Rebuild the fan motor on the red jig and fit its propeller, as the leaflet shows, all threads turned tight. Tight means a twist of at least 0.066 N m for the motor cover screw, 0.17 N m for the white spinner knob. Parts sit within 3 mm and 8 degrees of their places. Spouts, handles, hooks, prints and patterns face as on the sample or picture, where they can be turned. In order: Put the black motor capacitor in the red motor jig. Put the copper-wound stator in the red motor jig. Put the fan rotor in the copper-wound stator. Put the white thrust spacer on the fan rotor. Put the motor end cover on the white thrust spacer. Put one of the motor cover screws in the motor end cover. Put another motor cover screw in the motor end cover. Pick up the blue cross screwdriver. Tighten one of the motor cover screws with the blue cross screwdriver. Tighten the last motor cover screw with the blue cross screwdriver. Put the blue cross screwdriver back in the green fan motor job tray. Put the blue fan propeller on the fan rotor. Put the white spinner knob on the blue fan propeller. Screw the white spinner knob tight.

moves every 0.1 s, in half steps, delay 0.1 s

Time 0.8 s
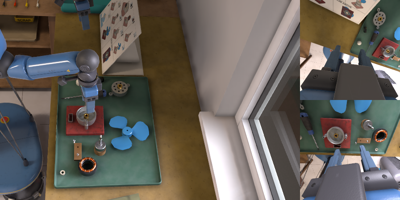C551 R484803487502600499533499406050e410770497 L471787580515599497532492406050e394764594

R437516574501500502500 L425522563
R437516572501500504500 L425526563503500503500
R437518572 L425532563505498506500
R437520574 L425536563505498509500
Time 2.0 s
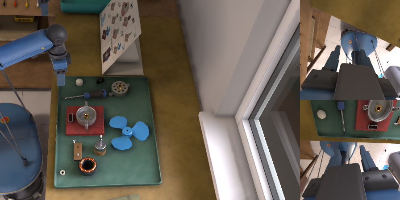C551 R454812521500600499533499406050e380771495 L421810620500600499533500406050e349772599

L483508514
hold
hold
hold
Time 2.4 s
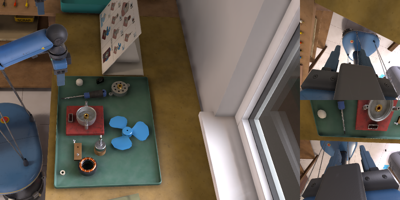C551 R454811521500600500533500406050e381771495 L418811623500600500533500406050e345771597

L500500500
B500499499
R500500500 B503493496
B507482490
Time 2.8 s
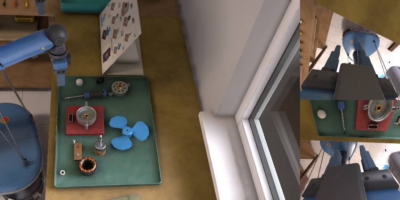C551 R454811521500600500533500406050e381771495 L419811622500600500533500406050e345771597

B511469483
B514458477
B517450472
B519445469
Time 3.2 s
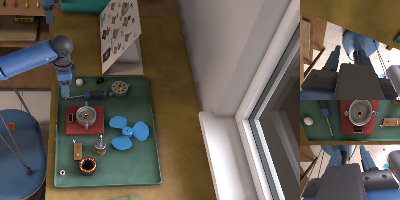C551 R462811504500600499527500404050e386771484 L433812607500600500527500404050e356771587

B520442468
B519442468
B518445469
B517451471
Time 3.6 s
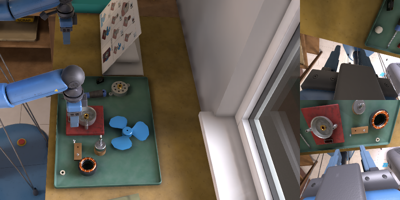C551 R474812470499600500517500402050e397771460 L456812576500600500518500402050e376771566

B515459476
B511468481
B507478487
B503491494
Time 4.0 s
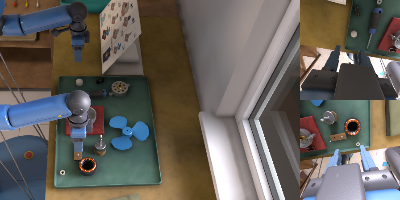C551 R481812447499600501511501401050e403771441 L469811554499600501511501401050e390771548

hold
hold
hold
hold
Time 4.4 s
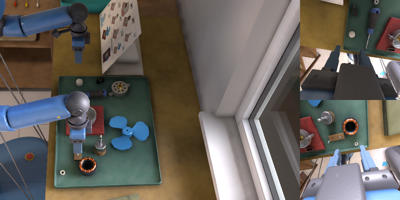C551 R480811447500600500510500401050e403771439 L469811554500600500510500401050e392771546

hold
hold
hold
hold
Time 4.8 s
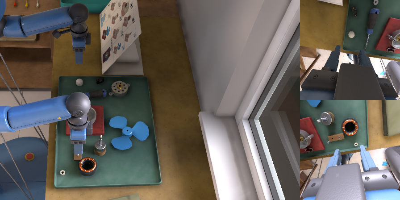C551 R481812446500600500510500401050e403771439 L470811553500600500510500401050e392771546

hold
hold
R500492500e500492500 L500492500e500492500
R500480497e500478500 L500478497e500478500
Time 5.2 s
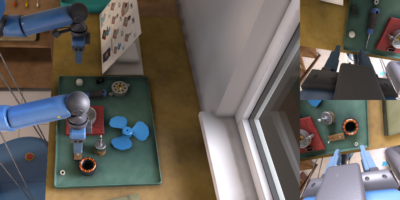C551 R480811447500600500510500401050e403771438 L469811554500600500510500401050e392771546

R500468497e500468500 L500468497e500468500
R500468500e500468500 L500470500e500468500
R498480501e500478500 L498480501e500478500
hold
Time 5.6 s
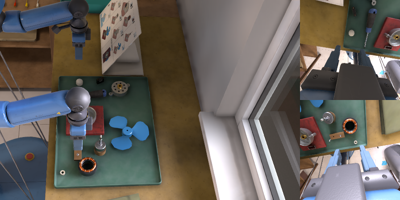C551 R480805446500600500510500401050e403765438 L469805553500600500510500401050e392765546

hold
hold
hold
L508510501500494500468
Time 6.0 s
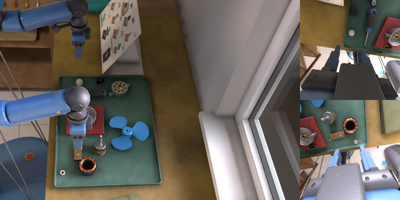C551 R480805446500600500510500401050e403764438 L469805553500600500510500401050e392764546

L520524502500488500500
L534544504500478500500
L549562504500468500500
L559574503500462500500
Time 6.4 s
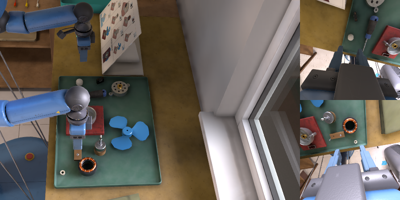C551 R480805446500600500510500401050e403764438 L475812554499600500523500403030e395765546

L562580504500460497500
L559578506500462497500
L551570505499466498500
L531552503500478500500
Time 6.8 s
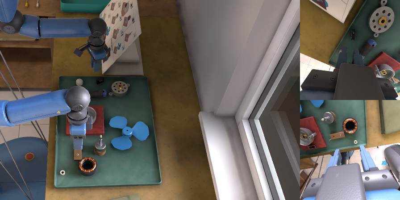C551 R480805446500600500510500401050e403764438 L488830555500600500550500414018e407765547

L511532501
L502516499
hold
hold
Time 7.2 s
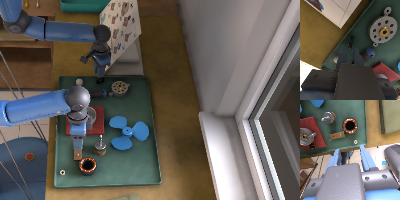C551 R480805446500600500510500401050e403764438 L491836555499600500556500417018e413765548

hold
L502510499
L502524499499498498500
L502536499
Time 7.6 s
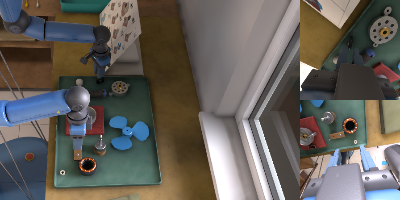C551 R480805446500600500510500401050e403764438 L491838555500600500556500417018e413765548

L502544499500498500500
L500538500
L500526500
L500512500
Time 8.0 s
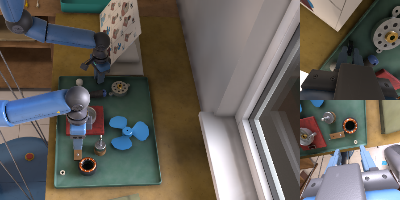C551 R480805446500600500510500401050e403764438 L491847555500600500557500418018e415765548

hold
hold
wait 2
L500498500500500500482
hold
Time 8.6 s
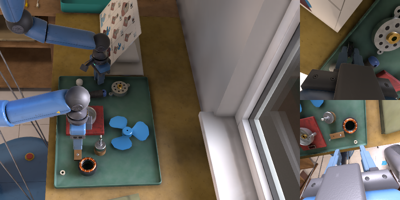C551 R480805446500600500510500401050e403764438 L491847555500600500557500418018e415765548

L500500500
hold
L500498500
L500488500
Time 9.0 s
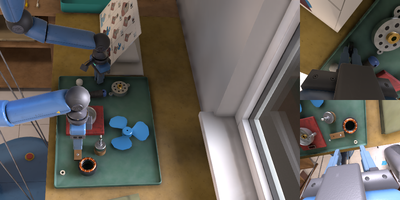C551 R480805446500600500510500401050e403764438 L491847555500600500557500418010e415765548

L499474498
L493456485499492498500
L485446466497482497500
L474456439496468495500
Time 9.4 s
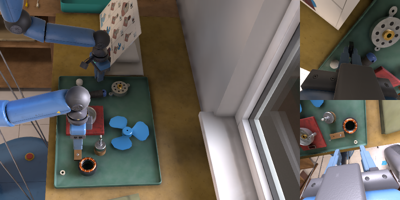C551 R480805446500600500510500401050e403764438 L491842554501600499559499419010e413765548

L463470417495456497500
L460478406493452495500
L462480405492450493500
L460480406492450493500
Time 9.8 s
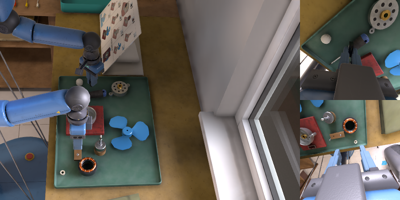C551 R480805446500600500510500401050e403764438 L484834537505600497580495440010e402765547

L461478408492450493500
L461478408492450493500
L460480406492450493500
L461482408492446493500
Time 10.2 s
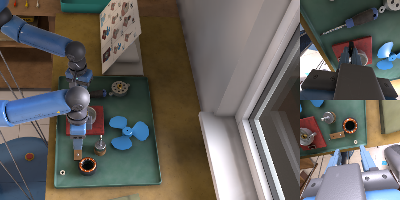C551 R480805446500600500510500401050e403764438 L475829517512599496596488475010e395765551

L465492412491446495500
L475526438493466495500
L485556466
L493554485498498501500
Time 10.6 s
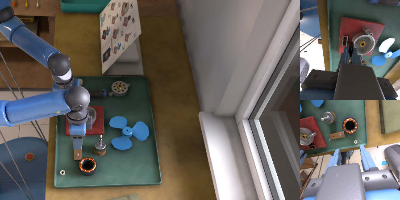C551 R480805446500600500510500401050e403764438 L468829499518598496598483510010e397765553

L499536496
L500516500
L500504500
R500500500
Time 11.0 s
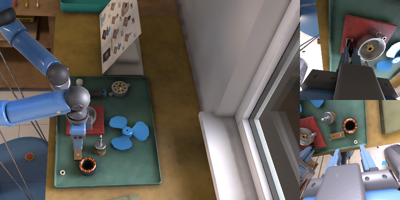C551 R480805446500600500510500401050e403764438 L467837497517598496598483511010e399765552

hold
hold
L497504500
L496510498
L497512500
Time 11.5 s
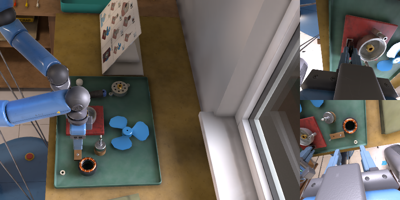C551 R480805446500600500510500401050e403764438 L467838497517598496598483511010e399765552

L500508500
L498504501
L495504504
L495504504502500509500
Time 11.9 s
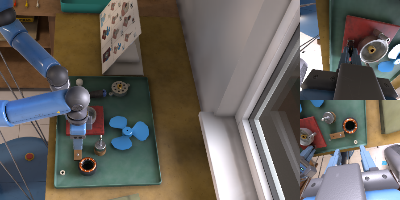C551 R480805446500600500510500401050e403764438 L467840497518598496598483511010e399765552

L498504501504498517500
L503504500505498522500
L503504500505500522500
L502506499504500515500
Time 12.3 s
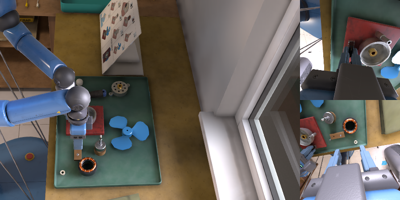C551 R480805446500600500510500401050e403764438 L467841497505600499599495511010e403765549

L500508500
L500508500
L500508500
L500510500
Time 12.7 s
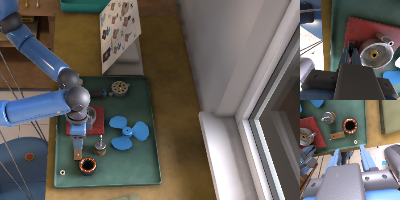C551 R480805446500600500510500401050e403764438 L467842497500600500599500511010e406765546

L500510500
hold
hold
L500504500
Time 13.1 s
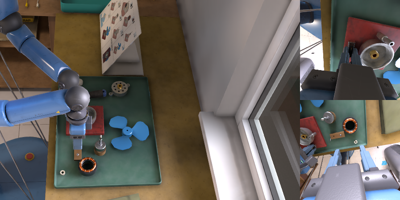C551 R480805446500600500510500401050e403764438 L467843497500600500599500511010e406765546

L500500500
hold
hold
hold
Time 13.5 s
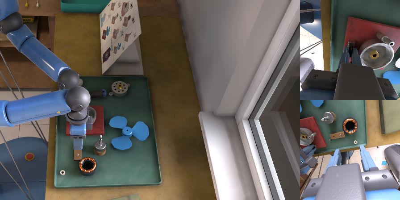C551 R480805446500600500510500401050e403764438 L467843497500600500599500511010e406765546

L500500500500500500510
L500500500500500500509
hold
hold
hold
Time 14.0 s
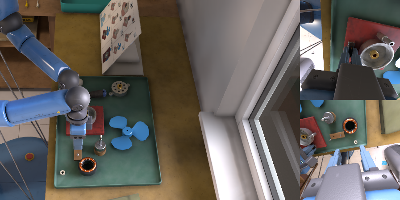C551 R480805446500600500510500401050e403764438 L467843497500600500599500511010e406765546

hold
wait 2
R503508500500504500540 L500486500
R507522499500512500540 L501470502
R514542499500522500540 L500446510
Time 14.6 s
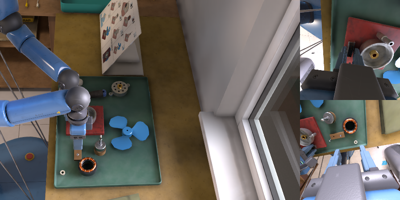C551 R480806446500600500509500400050e403764438 L467841497501600500599500511019e406765546

R520560496500530500540 L499430524500508500500
R525574495500536500540 L497440554500540500500
R527582496499540498528 L499458581500570500500
R524576498499538498500 L500466595503580500500
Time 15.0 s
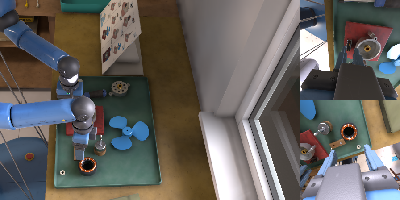C551 R485818446499600500487500401080e406765439 L467829503501600499600499498019e401765550

R520566499500532497500 L499468601503580500500
R512546498502518499500 L499468604501578502500
R503528497 L498468602501578502500
L498468599502578499500
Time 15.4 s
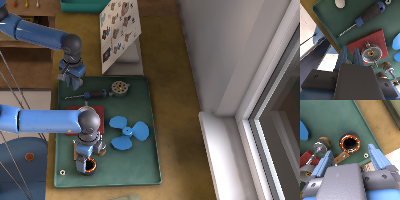C551 R489833445500600500465500406094e410765439 L467821525500600499581499442019e391764552

R498502501 L500468598502576499500
L499470594503572500500
R500500500 L499472588503566500500
L500480567503550500500
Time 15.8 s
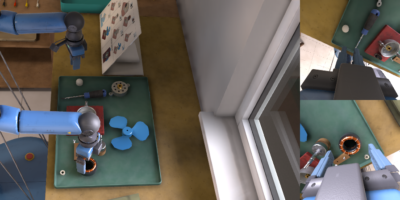C551 R489835445500600501465500406094e410765439 L467814546500600499536499407019e387763547

L500488541503532500500
L501492520503516500500
hold
L500500500500500500500
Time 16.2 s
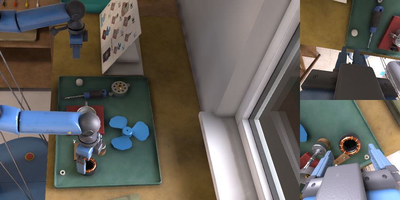C551 R489835445500600500465500406094e410765439 L467811556500600500510500401019e388764545

hold
R500502500
R500510500
R500522500
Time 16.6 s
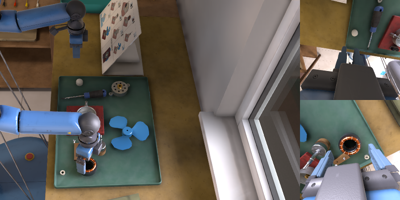C551 R489835445500600500465500406094e410765439 L467811556500600500510500401019e388764545

R500538500
R498550501
R498542501
R500528500
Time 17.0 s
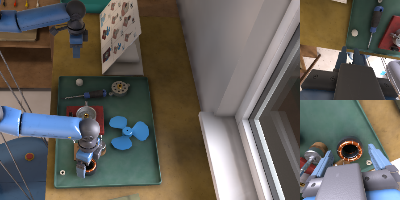C551 R489844445500600500465500406094e412765440 L467811556500600500510500401019e388764545

R500514500
hold
hold
R500498500499500498469
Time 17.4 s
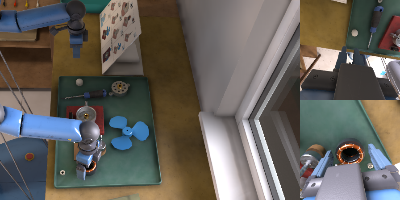C551 R489847445500600500465500406094e413765440 L467811556500600500510500401019e388764545

hold
hold
hold
hold
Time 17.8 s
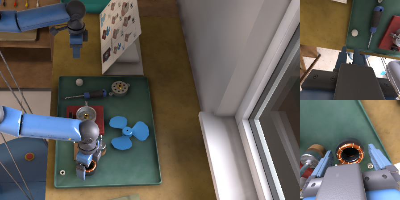C551 R489847445501600500465500406088e412765440 L467811556500600500510500401019e388764545

hold
hold
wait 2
R500488500
R500472500
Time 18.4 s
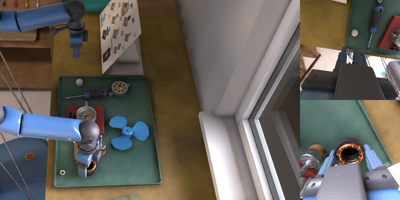C551 R489847445501600500465500406072e412765440 L467811556500600500510500401019e388764545

R500442500
R500414500
R499400508
R498398520
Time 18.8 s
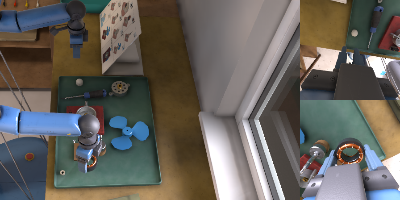C551 R489835445501600500465500406072e410765439 L467811556500600500510500401019e388764545

R494416546501504502500
R491442577501510502500
R488472597500512500500
R489498604500512500500
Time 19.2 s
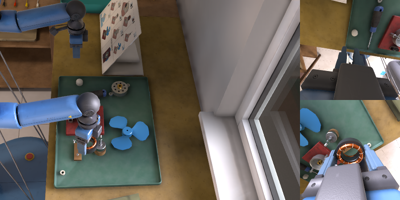C551 R488817455500600500461500408072e410765438 L467811556500600500510500401019e388764545

R486512607501510502500
R487516608503510500500
R487516608502512499500
R488516605502512499500
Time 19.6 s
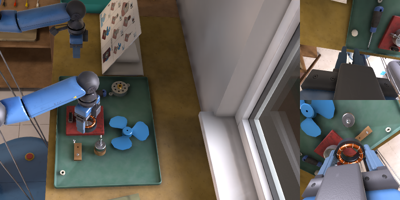C551 R485819478500600500454500411072e415765440 L467811556500600500510500401019e388764545

R490526593503510500500
R491536574501508502500 L498500501
R494536543
R497530515
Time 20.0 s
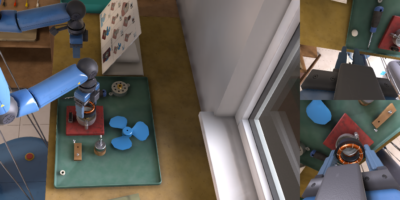C551 R483826498500600500447500415072e423765446 L467811557500600500510500401019e388764545

R498516501
hold
hold
hold
